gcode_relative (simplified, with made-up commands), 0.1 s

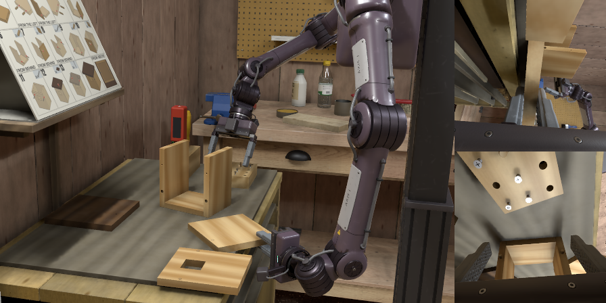R 442 -120 106, 13 48 -87, -97 26 0, 110. L 265 236 20, 68 -73 0, 0 0 100, 15. Base. Camera 19 1569 595, 24 -94 -26, -97 -25 2

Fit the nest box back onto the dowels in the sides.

T2 G91 G1 X-0.2 Y-0.2 Z5.2 A0.0 B0.0 C0.0 S0.0
